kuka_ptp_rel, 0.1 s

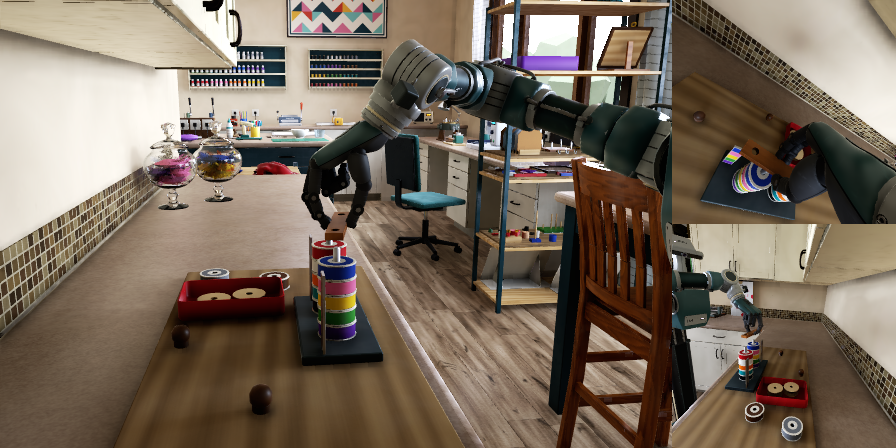R joints 110 37 -93 111 -106 78 -111, 538 -28 197, 0 0 -100, 99 13 0, 20, tips 15 29 124, 23 64 126, 6 63 125, -10 43 56, -22 41 51. Torso joints 686. Base. Camera 373 745 366, 21 -95 -22, -98 -21 0

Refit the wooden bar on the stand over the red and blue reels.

PTP_REL {A1 -1.01, A2 2.32, A3 0.32, A4 -0.74, A5 1.37, A6 -2.32, A7 -5.76}
GRIP(4.7)
